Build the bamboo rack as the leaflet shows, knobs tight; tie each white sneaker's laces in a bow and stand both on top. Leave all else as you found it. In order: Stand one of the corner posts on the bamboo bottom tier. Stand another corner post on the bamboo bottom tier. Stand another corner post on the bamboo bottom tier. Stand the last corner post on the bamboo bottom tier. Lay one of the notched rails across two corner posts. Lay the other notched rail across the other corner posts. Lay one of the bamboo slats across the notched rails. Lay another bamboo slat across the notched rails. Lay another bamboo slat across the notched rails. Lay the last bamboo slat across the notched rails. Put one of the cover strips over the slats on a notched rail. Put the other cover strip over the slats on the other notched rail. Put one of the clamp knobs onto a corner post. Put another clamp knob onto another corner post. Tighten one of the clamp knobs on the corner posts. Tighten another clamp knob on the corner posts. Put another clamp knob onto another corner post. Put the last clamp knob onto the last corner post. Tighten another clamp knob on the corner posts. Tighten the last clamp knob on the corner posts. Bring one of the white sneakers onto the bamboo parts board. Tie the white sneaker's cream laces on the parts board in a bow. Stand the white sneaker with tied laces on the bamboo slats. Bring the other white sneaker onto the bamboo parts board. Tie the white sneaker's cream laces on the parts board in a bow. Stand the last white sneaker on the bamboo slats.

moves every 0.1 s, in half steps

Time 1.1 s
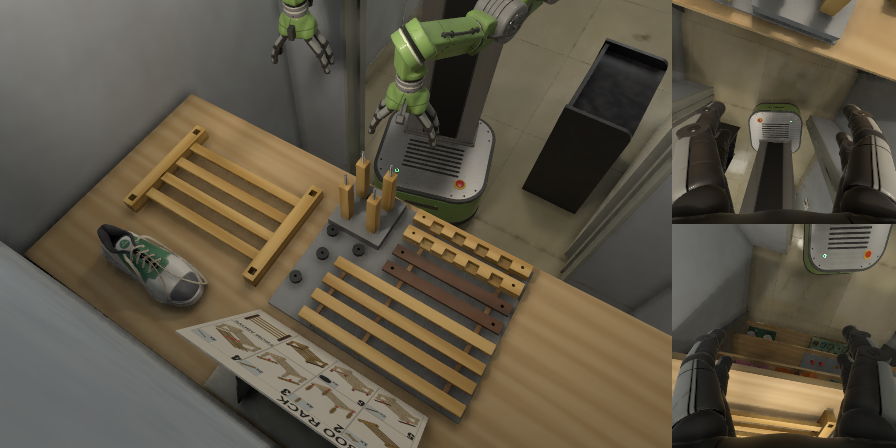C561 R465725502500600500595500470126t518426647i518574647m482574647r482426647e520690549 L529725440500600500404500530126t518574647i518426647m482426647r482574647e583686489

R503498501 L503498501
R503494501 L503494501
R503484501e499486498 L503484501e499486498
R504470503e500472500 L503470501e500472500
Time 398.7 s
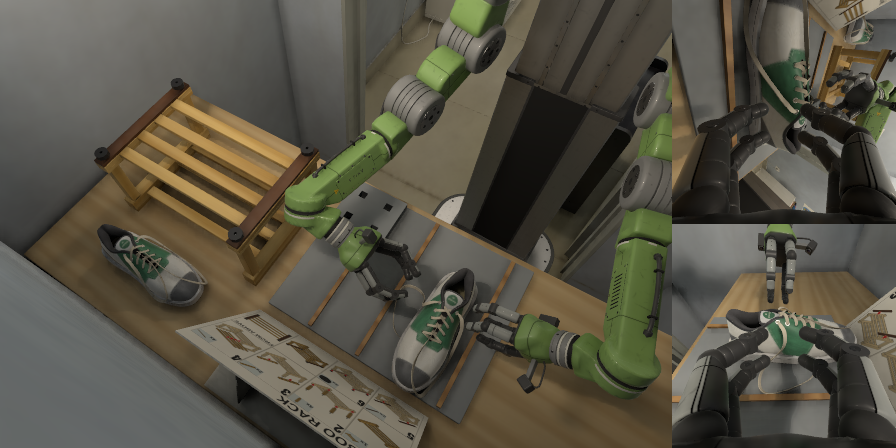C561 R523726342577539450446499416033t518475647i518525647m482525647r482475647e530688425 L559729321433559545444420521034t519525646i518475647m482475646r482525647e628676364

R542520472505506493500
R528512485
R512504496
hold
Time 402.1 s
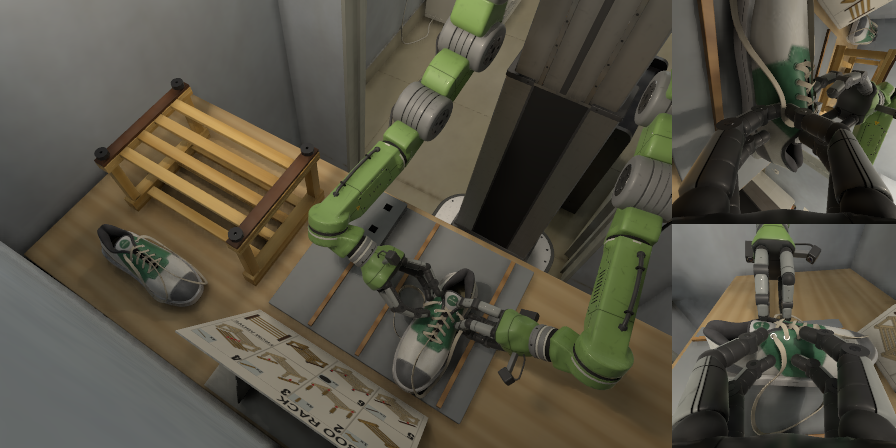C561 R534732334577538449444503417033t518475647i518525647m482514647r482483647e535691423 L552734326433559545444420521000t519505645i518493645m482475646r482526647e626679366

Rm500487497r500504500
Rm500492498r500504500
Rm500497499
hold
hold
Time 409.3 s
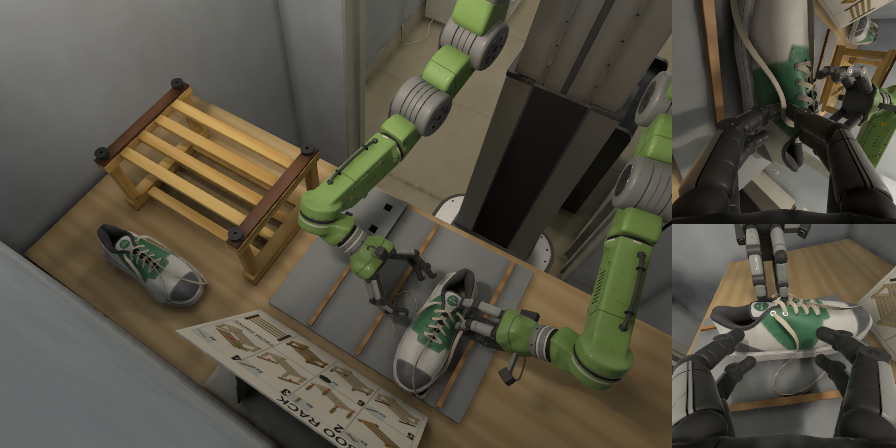C561 R527733339573548451439511421075t518449647i518541643m482543645r482460643e534689425 L553734325433559545444420521000t519505645i518493645m482475646r482527647e626679366

R509494486490496498500t500509499i500488486m500488486r500512486
R508494485490496498500t500509495i500489489m500488487r500511490
R506494486492498497500t500509491i500490494m500489492r500511495
R506494486492498497500t500509488i500490498m500490497r500510498
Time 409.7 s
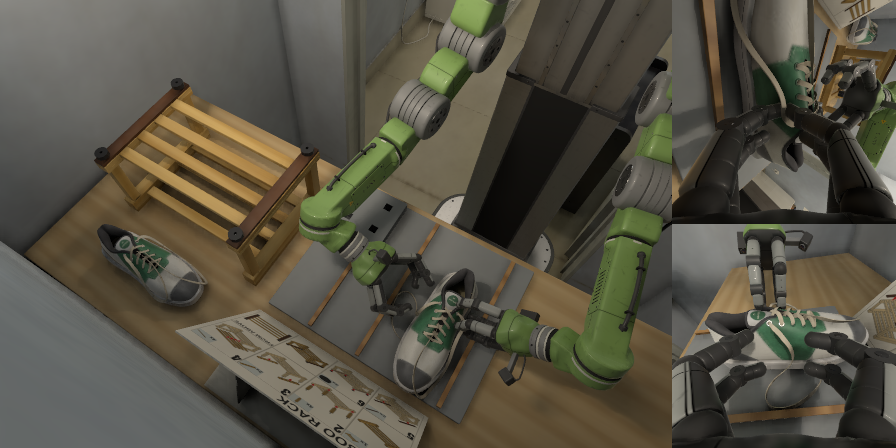C561 R529732336575544450442507419049t518462640i518527631m482528631r482474631e533689423 L553734325433559545444420521000t519505645i518493645m482475646r482527647e626679366

R507494487490496498500t500511489i500490500m500489500r500505500
R505492488491496500500t500510493i500495500m500495500r500505500
R503496494t500508496i500496500m500495500r500505500
R503496496497500499500t500508499m500497500
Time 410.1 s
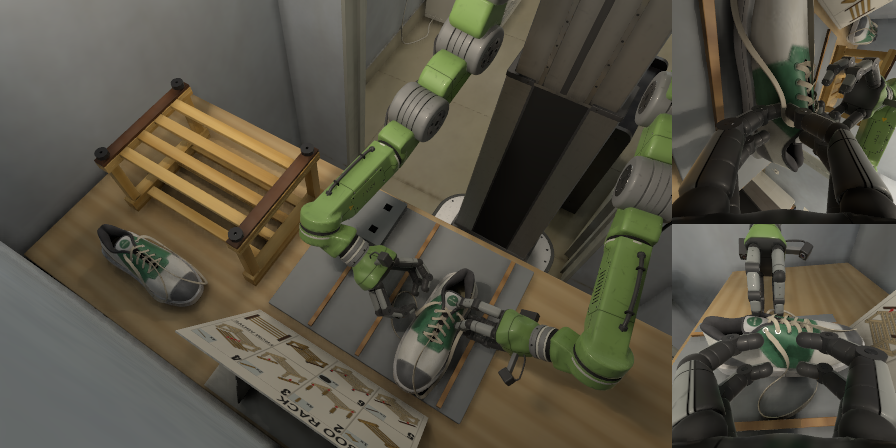C561 R529731334576541450443503418031t518473631i518520631m482521631r482479631e532689422 L553734325433559545444420521000t519505645i518493645m482475646r482527647e626679366

R503498501i500498500
Rt500505500
Rt500504500
Rt500501499i500497499m500497499r500503499
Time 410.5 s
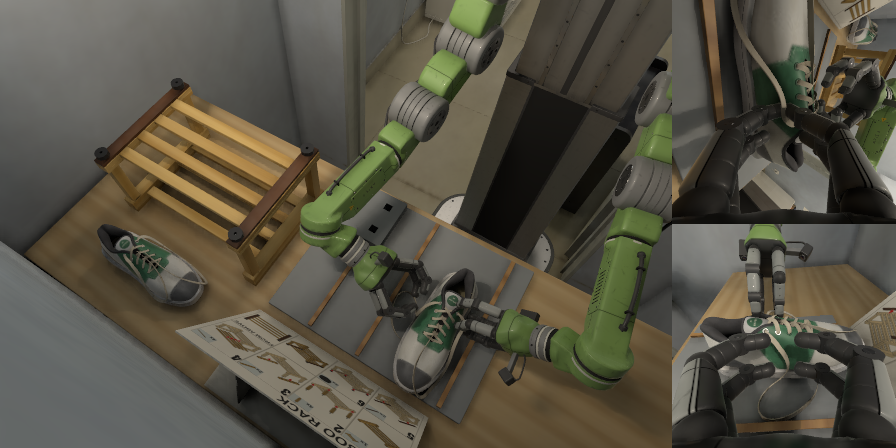C561 R530731333576541449443503418022t518480631i518518631m482518631r482482630e532689422 L553734326433559545444420521000t519505645i518493645m482475646r482527647e626679366

Rt500503498i500493497m500493497r500507497
Rt500502500i500501500m500500499r500499500
Ri500502501m500502501
Rt500500501r500496502
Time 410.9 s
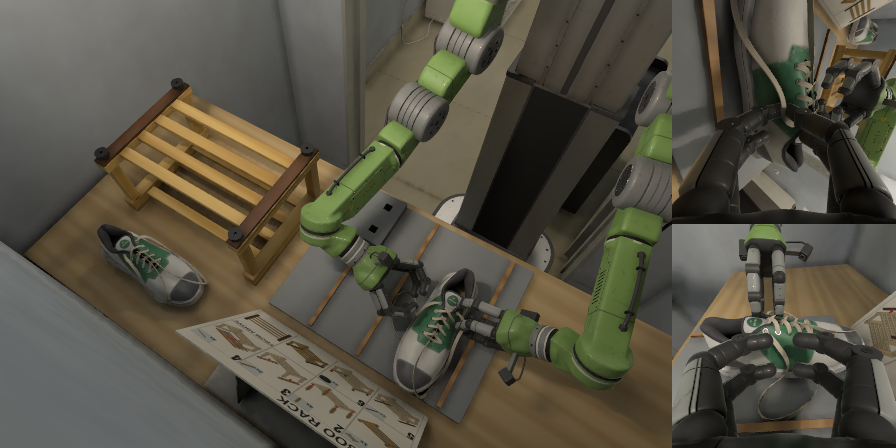C561 R530731333576541449443503418018t518482630i518517630m482516630r482484630e532689422 L553734325433559545444420521000t519505645i518493645m482475646r482527647e626679366

hold
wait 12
R507504496
R516508492
R521510489
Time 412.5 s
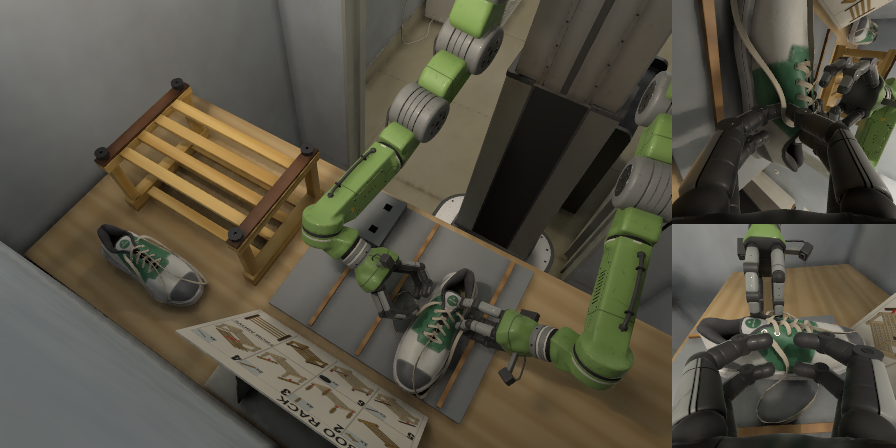C561 R531732332576540449443503418020t518482631i518517631m482518631r482482631e533689421 L553734326433559545444420521000t519505645i518493645m482475646r482527647e626679366

R521510489
R520508490
R518508491
R512506496
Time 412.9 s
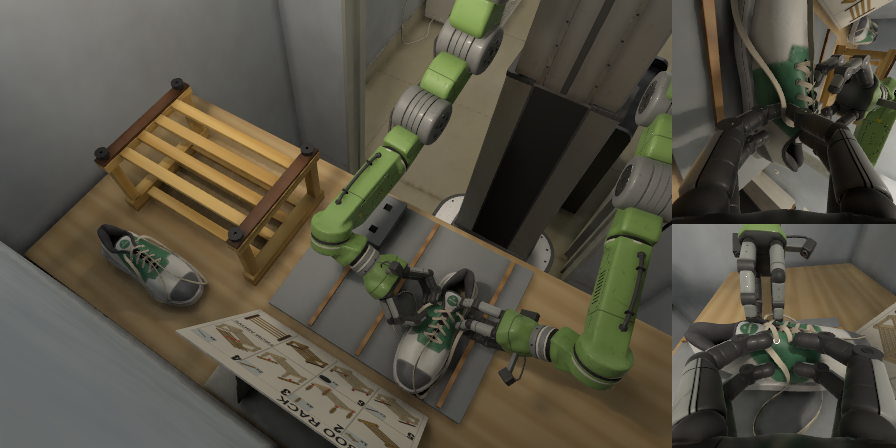C561 R535734330576541449443503418020t518482631i518517631m482518631r482482631e534690420 L553734325433559545444420521000t519505645i518493645m482475646r482527647e626679366

hold
hold
R501498502
Rt500504500i500497500m500497500r500503500
Rt500506500i500495500m500495500r500505500
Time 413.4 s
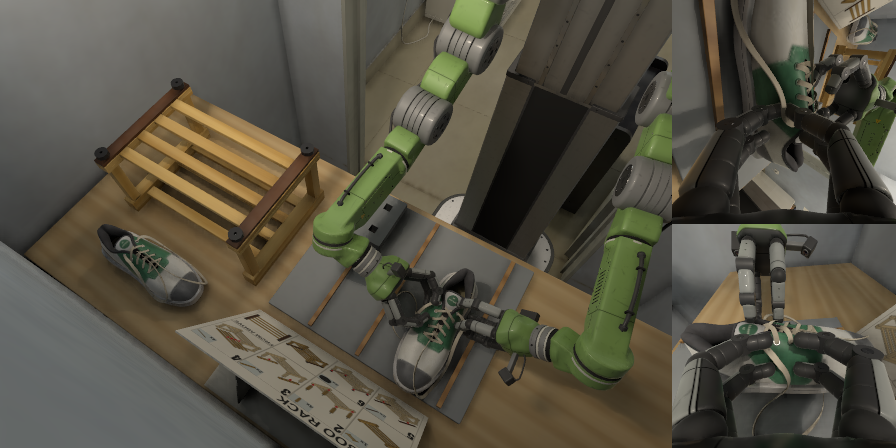C561 R536734329576541449443503418018t518483631i518517631m482517631r482482631e534690420 L553734325433559545444420521000t519505645i518493645m482475646r482527647e626679366

Rm500495500r500505500
Rt500504500i500495500m500495500r500505500
Rt500503500i500495500m500495500r500505500
Rt500503500i500495500m500495500r500505500
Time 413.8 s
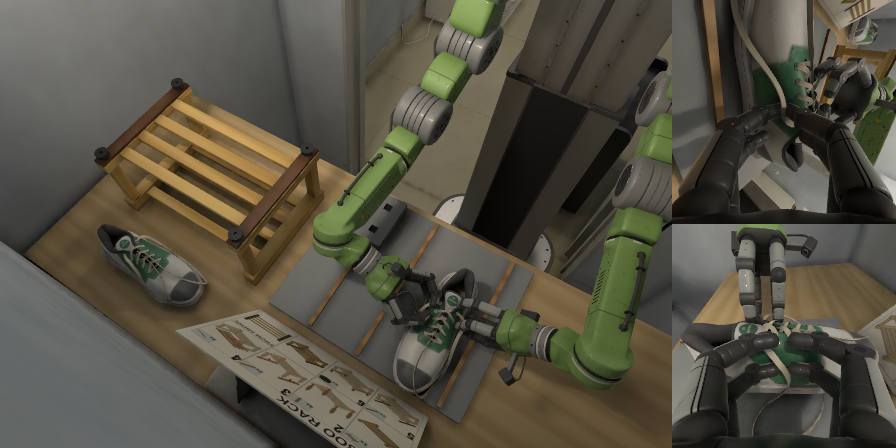C561 R536734329576541449443503418006t518489631i518511631m482511631r482489631e534690420 L553734325433559545444420521000t519505645i518493645m482475646r482527647e626679366

Rt500503500i500495500m500495500r500505500
Rt500504500i500495500m500495500r500505500
Rt500504500i500495500m500494500r500505500
Rt500504500i500495500m500494499r500506499
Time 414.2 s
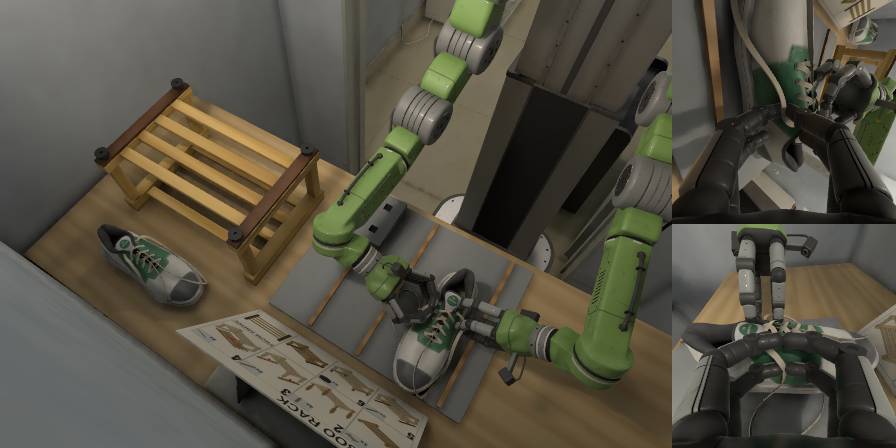C561 R535734330576541449443503418000t518493631i518506631m482508632r482492632e534690420 L553734326433559545444420521000t519505645i518493645m482475646r482527647e626679366

Rt500505500i500494500m500498499r500502499
Rt500505499i500494499
Rt500506498
Rt500504496i500492495m500493496r500507496
Rt500510492i500483488m500484490r500516490
Rt500516487i500475479m500476482r500524482
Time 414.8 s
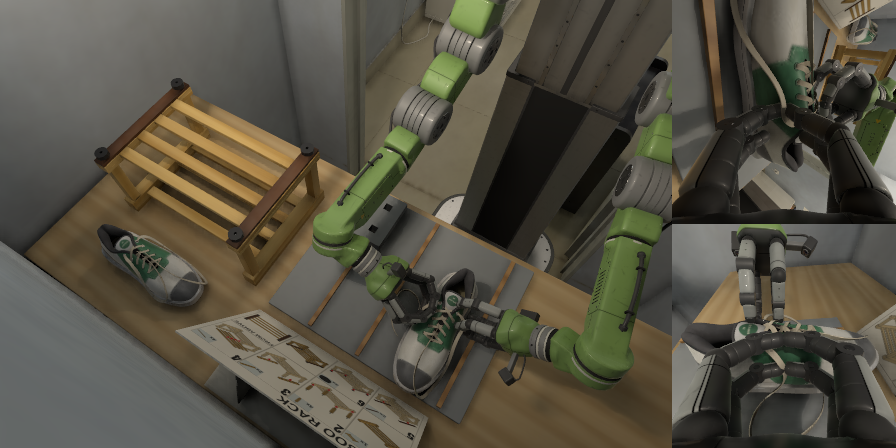C561 R536734330576541449443503418000t518494632i518505633m482506631r482493631e534690420 L553734326433559545444420521000t519505645i518493645m482475646r482527647e626679366

Rt500519483i500471473m500472476r500528476
Rm500474478r500526479
Ri500471475
Rt501518485
hold
Ri500472475m500474479
Ri500472476r500525480
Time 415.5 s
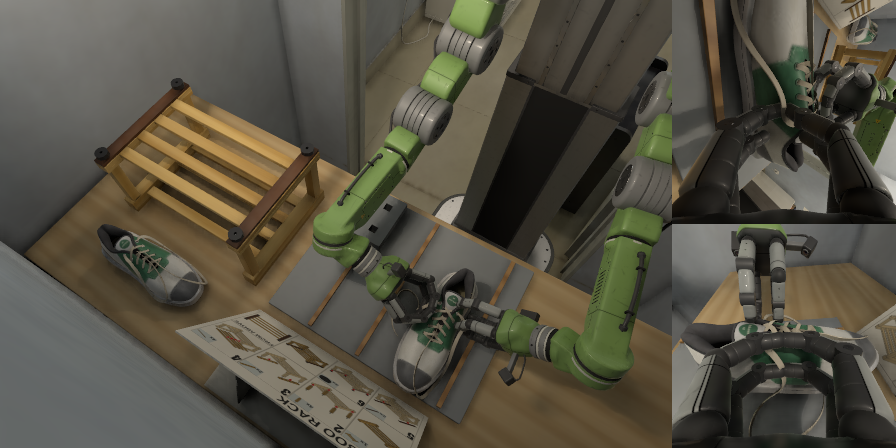C561 R536734329576541449443503418000t519495631i518504631m482504630r482495629e535690420 L553734325433559545444420521000t519505645i518493645m482475646r482527647e626679366

Rt500511490i500480483m500482486r500518487
Rt499498497i500498495m500499497r500501497
Rt499488500i500512499m500512500r500489501
Rt500488501i500514500m500514501r500486501
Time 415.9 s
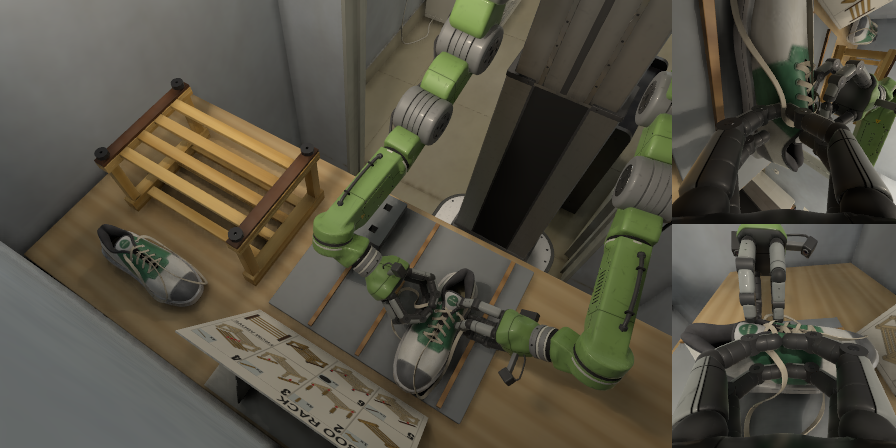C561 R536734330576541449443503418005t518488630i518509629m482510629r482490629e534690420 L553734325433559545444420521000t519505645i518493645m482475646r482527647e626679366

Rr500489502
Rm500506501
Rt500499500
hold
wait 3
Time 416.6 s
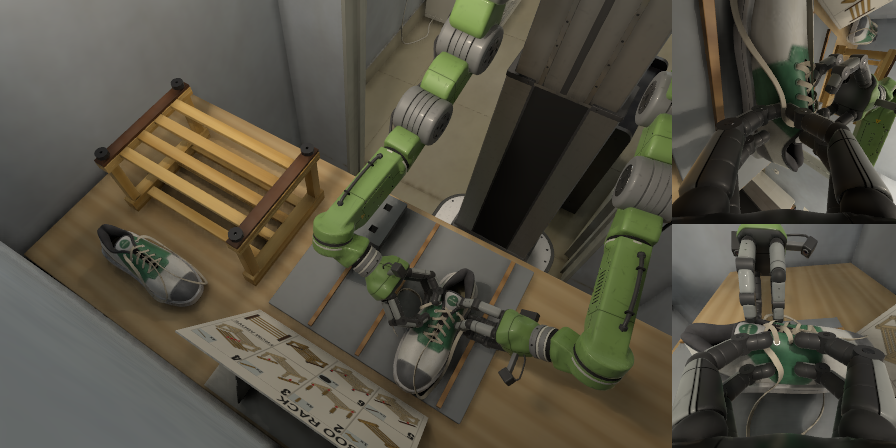C561 R536734329576541449443503418020t519482630i518518630m482519630r482482630e534690420 L553734325433559545444420521000t519505645i518493645m482475646r482527647e626679366

R489498510
R479502515499500498500
R477514516497500495500
R484528513495500494500
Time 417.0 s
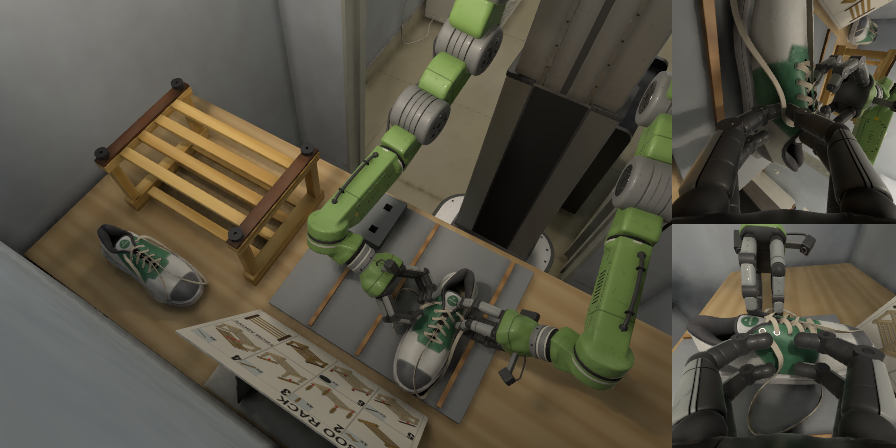C561 R532735332577539449443504418020t519482630i518518630m482519630r482482630e533690421 L553734326433559545444420521000t519505645i518493645m482475646r482527647e626679366

R493532508495500494500
R500530504497500495500
R508522498498500496500
R512514494
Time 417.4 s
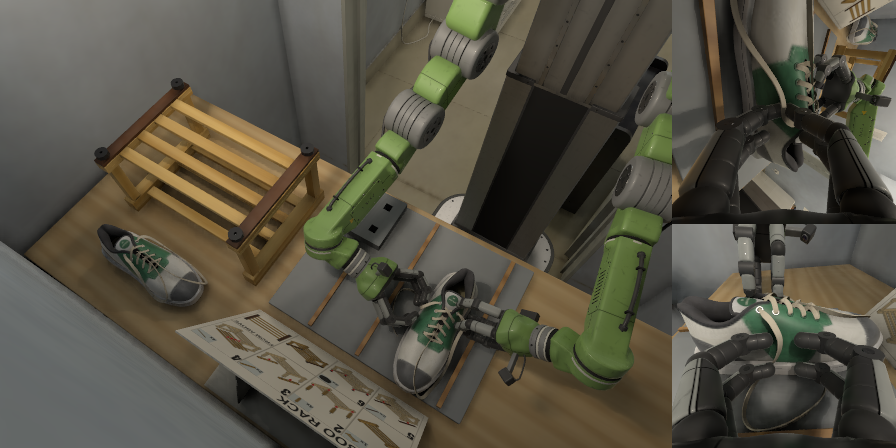C561 R532741332578534448444503417020t519482630i518518630m482519630r482482630e530692419 L553734325433559545444420521000t519505645i518493645m482475646r482527647e626679366

R512508496
hold
Lt500498499
Rm500499500
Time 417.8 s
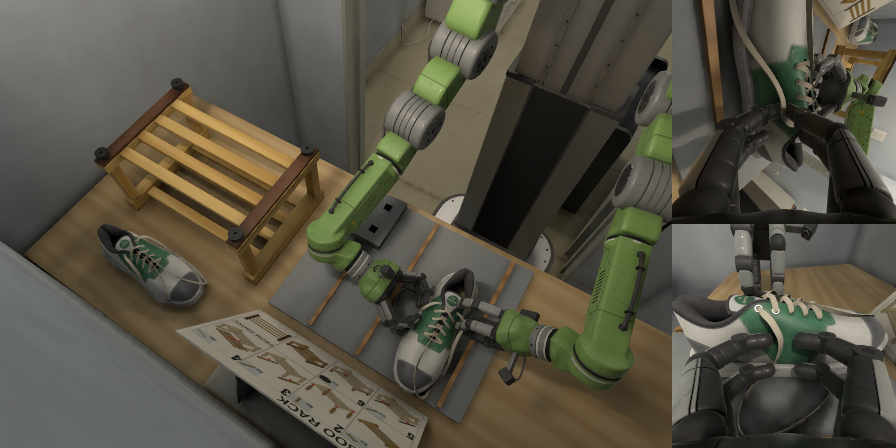C561 R533742332578534448444503417020t519482630i518518630m482518630r482482629e531692419 L553734326433559545444420521000t519505645i518493645m482475646r482527647e626679366

Rt500504500i500497500m500498500r500501501 Lt499497498
Rt500506500i500495500m500495500r500504501 Lt500499499
hold
Rt500503500i500495500m500496500r500504501 Lt500499500
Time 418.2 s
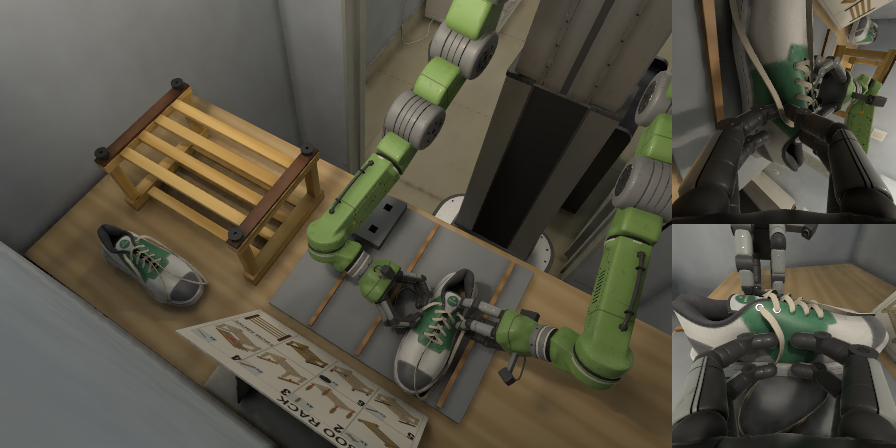C561 R533743332578534448444503417010t519487630i518514631m482514630r482485630e531692419 L553734326433559545444420521000t518505645i518493645m482475646r482527647e626679366

Rt500503500i500495500m500495500r500504501
Ri500495500r500504501
Rt500503500i500495500m500495500r500504501
Rt500503500i500495500m500495500r500499500
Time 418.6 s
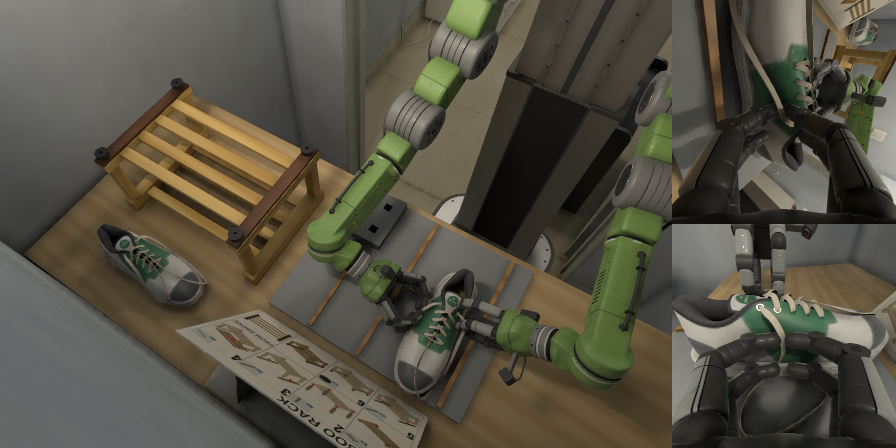C561 R533743332578534448444504417002t519490631i518508631m482509630r482488630e531692419 L553734325433559545444420521000t518505645i518492645m482475646r482527647e626679366

Rt500504500i500495500m500495500
Rt500504500i500495500m500495501
Rt500505499i500494499m500495500r500499501
Rt500503499i500496499m500495500r500499501
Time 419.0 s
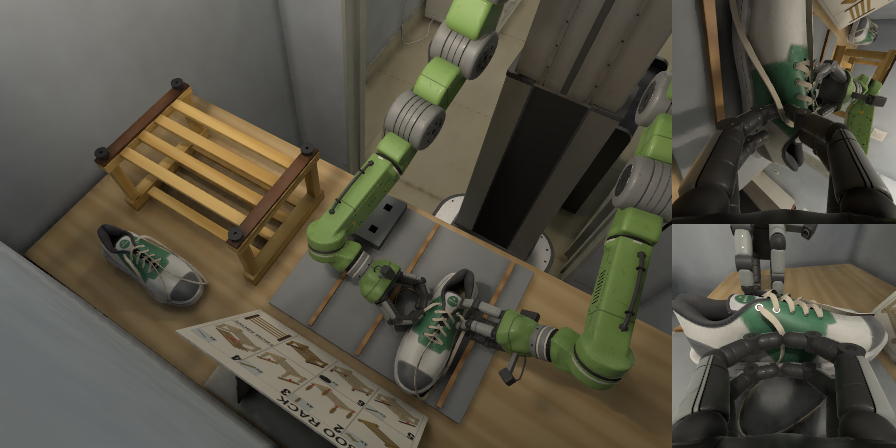C561 R533743332578534448444503417000t519492632i518506632m482503631r482486630e531692419 L553734325433559545444420521000t518505645i518492645m482475646r482527647e627679366

Rt500504496i500492495m500495496r500505498
Rt500512491i500482487m500486489r500516492
Rt500518486i500474478m500479481r500524484
Rt500519485i500473477m500477480r500524483
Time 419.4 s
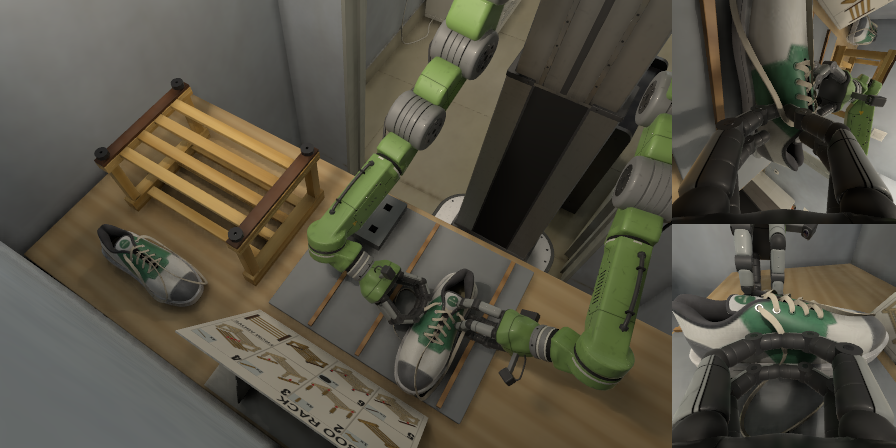C561 R533743332578534448444503417000t519495630i518503630m482500628r482490628e531692419 L553734325433559545444420521000t518505645i518492645m482475646r482527647e627679366

hold
hold
R495494507
R492490511
R490488512
